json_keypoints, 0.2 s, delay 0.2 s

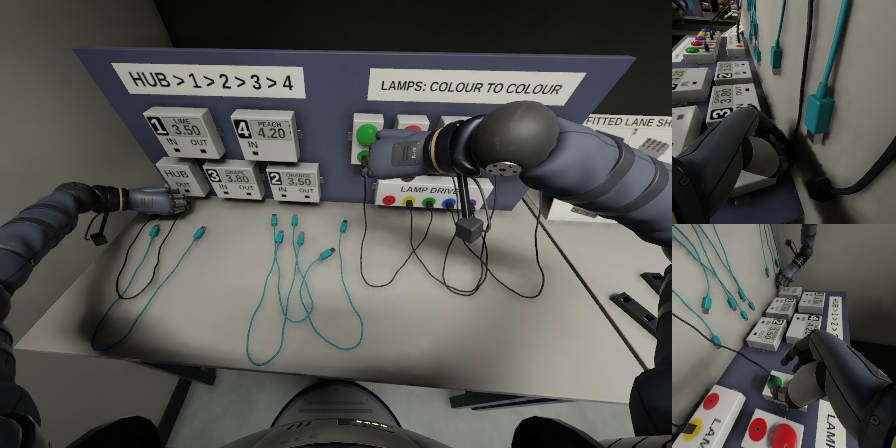R 496 -91 1064, 74 -6 -67, 7 100 0, 18, tips 15 24 124, 15 70 125, 7 44 74, -10 40 66, -21 39 59. L 645 485 834, 74 -8 -67, 11 99 0, 5, tips 15 -33 125, 15 -62 126, 7 -43 74, -10 -40 66, -22 -39 59. Base. Head 0 48. Camera 129 0 1323, 67 0 -74, 0 -100 0
{"right": {"points": [407.2, -84.5, 1144.0, 494.7, -110.3, 1063.7, 497.4, -72.1, 1063.5], "thumb": [14.6, 23.6, 124.1], "index": [15.1, 69.9, 125.5], "middle": [6.5, 43.9, 74.1], "ring": [-9.8, 40.0, 65.7], "little": [-21.2, 38.8, 59.3]}, "left": {"points": [556.0, 495.2, 914.0, 646.1, 497.6, 833.8, 643.4, 473.1, 833.8], "thumb": [15.0, -32.9, 124.8], "index": [15.2, -62.0, 125.7], "middle": [6.5, -43.2, 73.8], "ring": [-10.0, -40.4, 66.2], "little": [-21.6, -38.6, 59.5]}, "base": [0.0, 0.0, 0.000], "head": [0.001, 0.838]}

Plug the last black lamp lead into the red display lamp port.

{"right": {"points": [407.3, -84.4, 1144.0, 494.7, -110.4, 1063.6, 497.5, -71.9, 1063.4], "thumb": [14.8, 23.5, 124.1], "index": [14.9, 69.9, 125.5], "middle": [6.5, 44.0, 74.3], "ring": [-9.9, 40.4, 65.9], "little": [-20.9, 38.8, 59.4]}, "left": {"points": [532.6, 495.7, 923.2, 622.5, 495.9, 843.1, 620.3, 476.0, 843.0], "thumb": [17.0, -50.2, 118.6], "index": [18.3, -45.7, 119.4], "middle": [6.5, -43.2, 70.8], "ring": [-9.9, -40.5, 62.1], "little": [-20.4, -38.8, 56.3]}, "base": [-0.1, 0.0, 0.000]}
